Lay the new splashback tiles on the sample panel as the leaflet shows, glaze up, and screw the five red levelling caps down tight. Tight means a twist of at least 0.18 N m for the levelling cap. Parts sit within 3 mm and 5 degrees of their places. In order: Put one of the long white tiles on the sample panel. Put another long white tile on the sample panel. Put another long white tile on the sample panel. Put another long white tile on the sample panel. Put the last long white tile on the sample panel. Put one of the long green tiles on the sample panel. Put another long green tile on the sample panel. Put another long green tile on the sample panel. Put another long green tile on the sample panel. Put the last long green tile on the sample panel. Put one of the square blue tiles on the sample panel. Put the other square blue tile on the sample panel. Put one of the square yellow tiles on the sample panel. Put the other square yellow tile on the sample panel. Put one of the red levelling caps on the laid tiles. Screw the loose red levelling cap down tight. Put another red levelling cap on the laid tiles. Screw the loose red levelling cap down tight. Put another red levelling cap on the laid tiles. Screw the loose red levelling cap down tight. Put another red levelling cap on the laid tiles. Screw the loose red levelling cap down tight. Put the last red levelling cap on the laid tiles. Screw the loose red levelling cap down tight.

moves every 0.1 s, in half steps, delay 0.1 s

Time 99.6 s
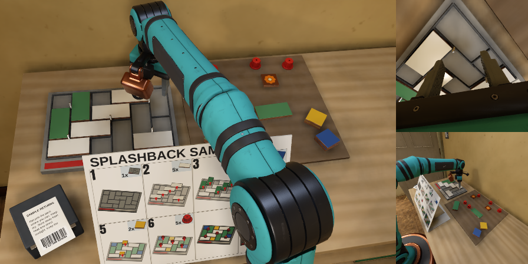C553 R487699433500600501590501456057

R686496498499552498500
R685498500499552498500
R686496500500554500500
R685498500500554500500
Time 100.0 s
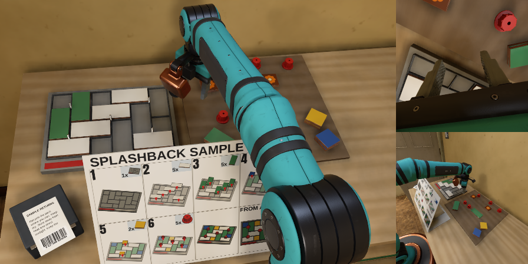C553 R515699433500600500574500433057

R687496501500554500500
R685498500499552499500
R683500501500552497500
R679504500500552497500
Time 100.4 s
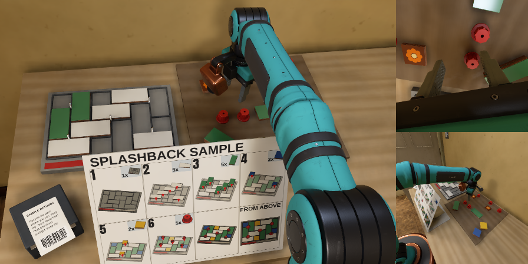C553 R544699433499600500553500415057

R672510500501550498500
R648522498501542498500
R616532499501534498500
R577536499
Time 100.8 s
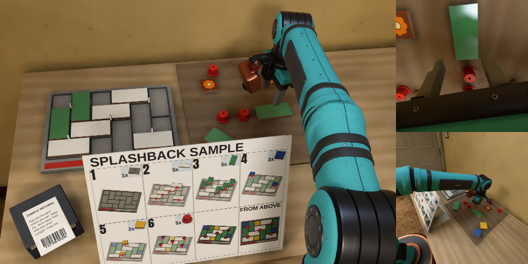C553 R568702434499600500531500405057

R544534499501512498500
R519522499
R507512498
hold
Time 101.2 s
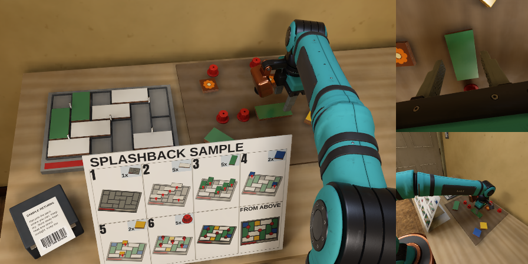C553 R573706434500600500525500403057

hold
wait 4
R494498498
hold
hold
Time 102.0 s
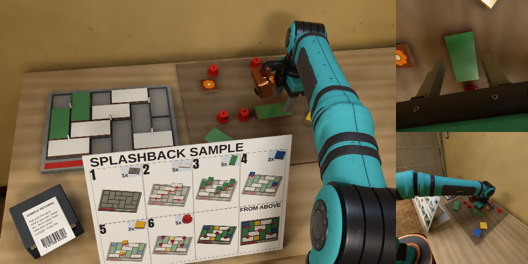C553 R573707434500600500525500403057

hold
hold
R499506498500504500500
R499518496500506500500
R499532496500508500500
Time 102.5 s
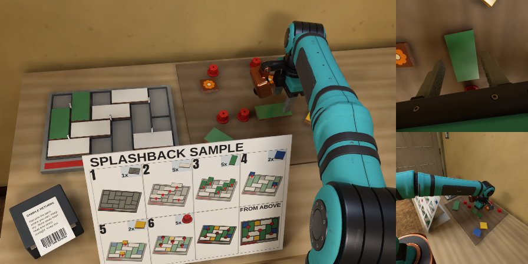C553 R573708434500600500524500403057

R499538496
R499538498
R498532498
R498524498
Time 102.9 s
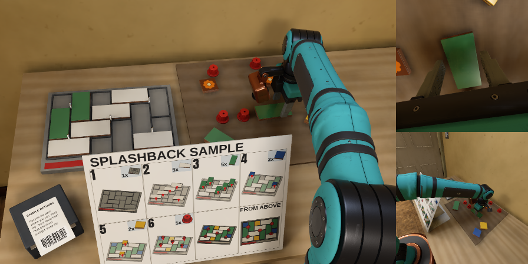C553 R573714433500600500522500402057

R498514498
hold
hold
hold
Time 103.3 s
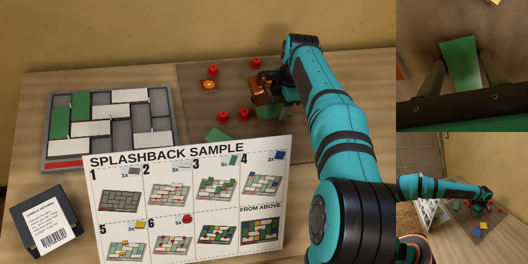C553 R573716433500600500522500402057

R498498498500500500483
hold
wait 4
R498484498
R500470498
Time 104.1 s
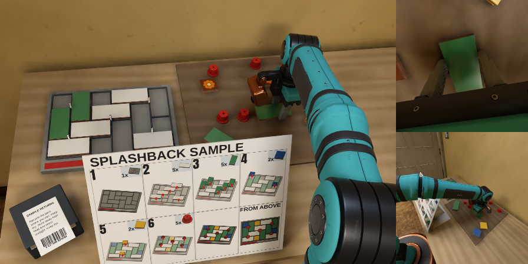C553 R573716433500600500522500402049

R500448498
R500434498
R498434498
R498446498
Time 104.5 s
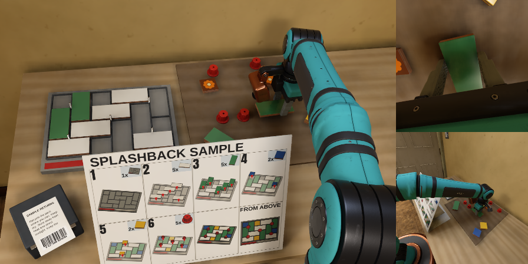C553 R573709433500600500522500402049

R498464498
hold
hold
hold
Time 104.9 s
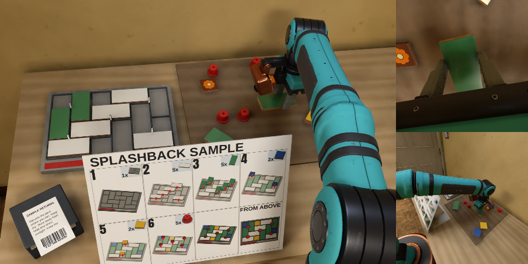C553 R573704433500600500522500402049

hold
R492486498500504500500
R482478498500508500500
R455472498500522500500
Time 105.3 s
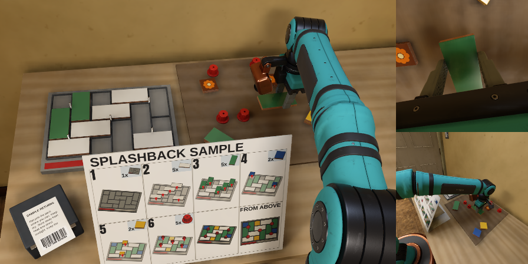C553 R572703433500600500520500402049

R425470497500538500500
R385476495502560500500
R353482496502576500500
R330488494502588502500
